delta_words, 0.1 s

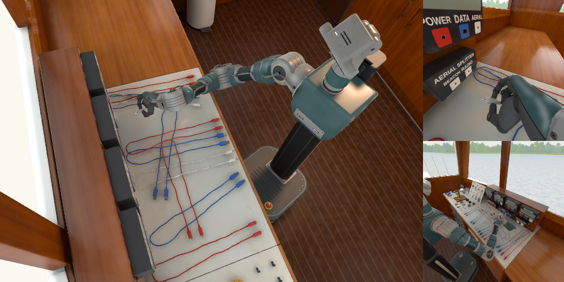R -202 1110 701, -46 86 -22, -44 0 90, 1, tips 17 34 106, 21 57 108, 6 45 63, -10 43 56, -22 41 51. Base. Camera 1985, 7 89 46, 100 -8 0

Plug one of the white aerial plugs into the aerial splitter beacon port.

R left 34 down 11 near 11 cw 4 close 1t502510495i500489493m500500500r500500500l500500500 B500500500
